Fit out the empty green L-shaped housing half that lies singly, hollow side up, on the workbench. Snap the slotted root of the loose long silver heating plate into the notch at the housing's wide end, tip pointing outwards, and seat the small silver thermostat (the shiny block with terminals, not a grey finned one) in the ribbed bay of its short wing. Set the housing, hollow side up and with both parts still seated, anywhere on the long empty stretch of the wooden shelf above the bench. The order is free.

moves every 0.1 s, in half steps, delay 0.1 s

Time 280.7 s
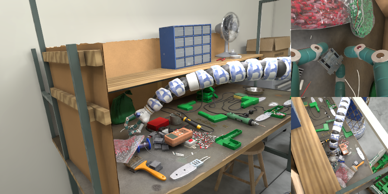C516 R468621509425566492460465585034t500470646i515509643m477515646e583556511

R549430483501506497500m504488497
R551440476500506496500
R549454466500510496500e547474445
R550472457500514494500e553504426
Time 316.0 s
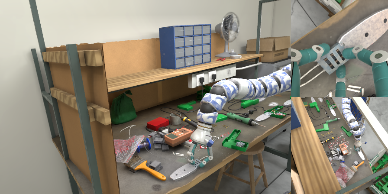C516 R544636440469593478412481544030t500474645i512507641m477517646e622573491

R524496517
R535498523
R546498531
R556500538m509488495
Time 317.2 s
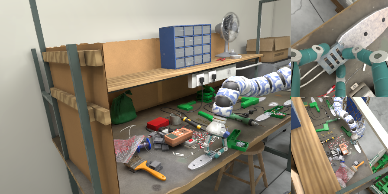C516 R565635455468592478412480544029t500473646i511507641m477516645e632578519

R520500512
hold
hold
Rm508486495
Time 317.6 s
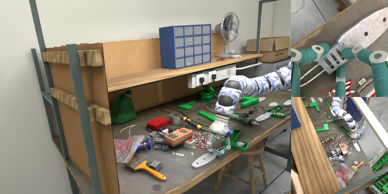C516 R569635458469592478412481544029t500473646i511507641m477516645e633579524

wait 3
Rt500507498m507492497
R499498498t500502499m502497499
R499496498t500499500i501501500m499500500
R499496496
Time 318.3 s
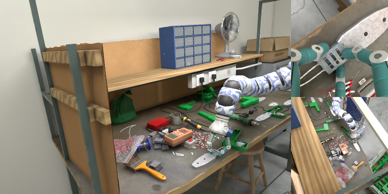C516 R569635458469592478412481544031t500472646i511507641m476516646e633579524

Rt500498500i503502501m498501500
R499494496502500499500t500500499i501500500m500500499
R496482495502504495500t500493500i511506502m494503500
R489470494503510490500t500494500i513507503
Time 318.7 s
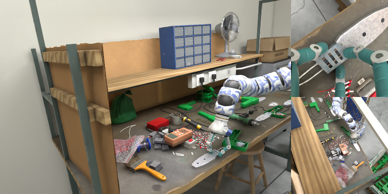C516 R569635458470593478412481544035t500470646i513508642m474517646e633579523

R481466490504520483500t500485501i522513504m486507501
R473470487506528476500t500495501i513507503m495501501
R467476483509536473500t500490500i515509502m491504500
R465482481510540470500t500499500i505503501m498500500
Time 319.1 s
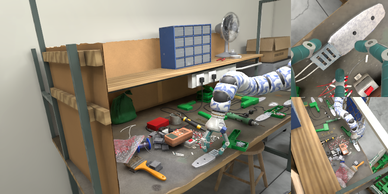C516 R565630456477596483416489553065t500458647i533519646m464521647e628574516

R469488480511538472500t500493500i508505500m493504500
R472490483512536476500
R475494486513532478500t500495500i505503500
R478496487512530480500i503502500
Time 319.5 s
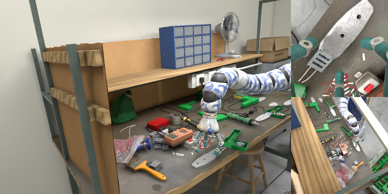C516 R559628454490599492428498570080t500452647i541524646m458524647e621567500

R480496486511526485500i502501500m499501500
R486500491510522487500t500499500e485450407
R490498491510516492500e493454421
R498498494507510495500e499468449
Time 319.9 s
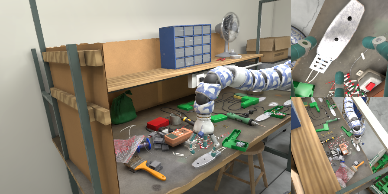C516 R556628452499600498439501579084t500450647i543525646m457525647e617559484

R501498497
hold
hold
hold
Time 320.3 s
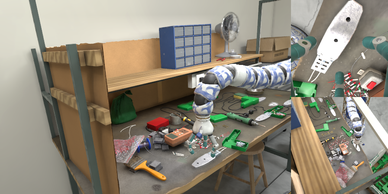C516 R556628452500600500442500581084t500450647i543525646m457525647e616555477

R500512500500498500500e503494486
R499528498e507494478
R499538498e506498476
R499538496501498502500
R502534499501498502500
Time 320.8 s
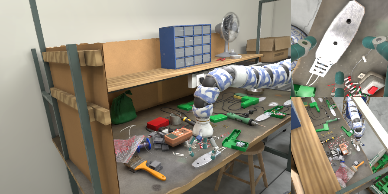C516 R555632452501600500441501581084t500450647i543525646m457525647e617554474

R502526499
hold
hold
hold
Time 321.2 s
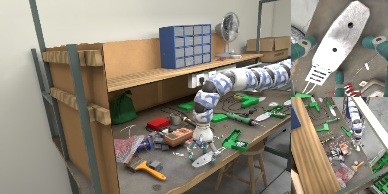C516 R555637452500600500440500580084t500450647i543525646m457525647e617556473

R502500499t500512500i490494500m510494500
hold
Rt500512500i490494500m510494500
Rt500502500i499499500m502499500
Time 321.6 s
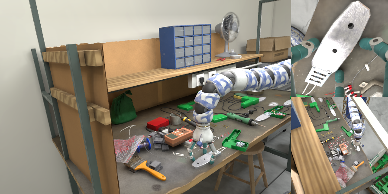C516 R555637452500600500440500580069t500457647i537521646m463522647e617556473

Rt500511497i489493497m512492496
Rt500520494i478487492m524485491
Rt500526491i473484488m528482487
Ri477483490m521483491
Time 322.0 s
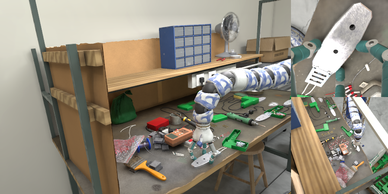C516 R555637452500600500440500580059t500459647i530520646m471520645e617556473

Rt500530490i483480491m516482492
Rt500529491i491480494m508482495
Ri493479494m507481495
hold
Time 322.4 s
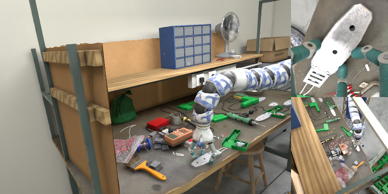C516 R555637452500600500440500580048t500459647i519519643m481518643e617556473

Ri493478493m506480494
Rt500530490i493478493m505479494
Ri494478494m504479495
hold
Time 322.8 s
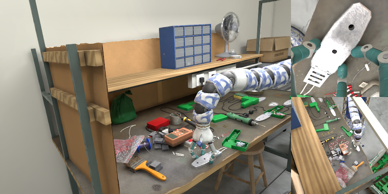C516 R555637452500600500440500580048t500458647i520518643m481518643e617556473

R502496499i496477494m502479495
R502494499
R502490499i497477494m501479495
R500484500i498477494m500479495
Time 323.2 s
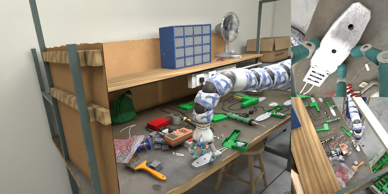C516 R555637452500600500440500580048t500457647i520517644m480517644e617556473

R500478500
R500470500
R502472499
R503480501
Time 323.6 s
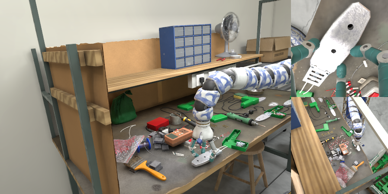C516 R555634452500600500440500580048t500456647i521517644m480516644e617555473

hold
hold
hold
R516488507
R529480514500498500500
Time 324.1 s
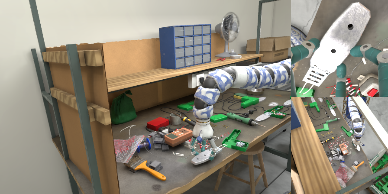C516 R555632452500600500440500580048t500456647i521517644m480516644e617554474

R542478520499494498500
R545480523499490498500
R544482524499488498500
R545480521499488498500m499479496e515510571
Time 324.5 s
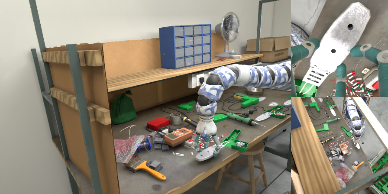C516 R561630455500600500438500579048t500456647i521516644m480516644e622555480

R551486525499482498500e506520592
R557492530499478496500e499524603
R561500530499474496500e497528602
R558504529498474494500e495530592
